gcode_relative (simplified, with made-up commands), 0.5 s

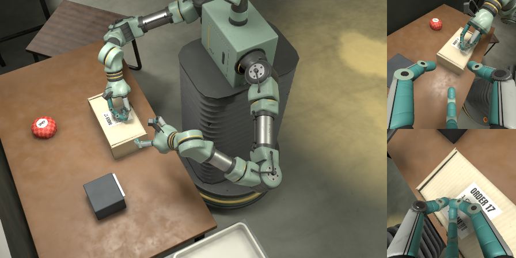R 522 29 109, 13 54 -83, 32 -82 -48, 3, tips 0 -14 145, 3 0 145, -9 9 145. L 492 224 218, 34 -73 -60, -53 -67 51, 70, tips 0 43 147, 37 -21 146, -37 -21 147. Base. Camera 739 1068 1553, -25 -50 -83, -89 45 0

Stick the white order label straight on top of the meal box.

T1 G91 G1 X-5.5 Y-15.4 Z6.9 A0.0 B0.0 C0.0 S1.9
T1 M100 (thumb) 0.0 -1.4 -0.2
T1 M100 (index) 1.7 1.3 1.5
T1 M100 (middle) -2.1 0.7 1.0
T2 G91 G1 X-0.2 Y0.0 Z0.1 A0.0 B0.0 C0.0 S69.8
